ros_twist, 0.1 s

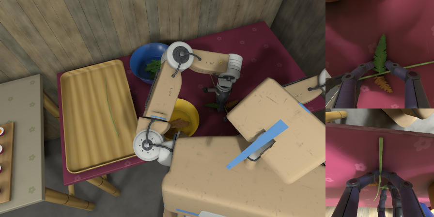R 339 7 18, 35 23 -91, -54 84 0, 0, tips 0 -8 146, 0 9 146. L 389 68 20, -3 -1 -100, 97 25 -3, 23, tips 0 20 146, 0 -19 146. Base. Camera -167 151 949, 46 16 -88, 23 -97 -6

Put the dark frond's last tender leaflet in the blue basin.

right_twist: {linear: {x: 0.000, y: 0.000, z: 0.000}, angular: {x: 0.00, y: 0.00, z: 0.00}}
right_gripper: {position: 0.000}
right_thumb: {thumb_x: 0.000, thumb_y: 0.000, thumb_z: 0.000}
right_index: {index_x: 0.000, index_y: 0.000, index_z: 0.000}
left_twist: {linear: {x: 0.013, y: 0.023, z: 0.004}, angular: {x: 0.00, y: 0.00, z: 0.00}}
left_gripper: {position: 0.008}
left_thumb: {thumb_x: 0.000, thumb_y: 0.000, thumb_z: 0.000}
left_index: {index_x: 0.000, index_y: 0.000, index_z: 0.000}
cmd_vel: {linear: {x: 0.000, y: 0.000}, angular: {z: 0.00}}
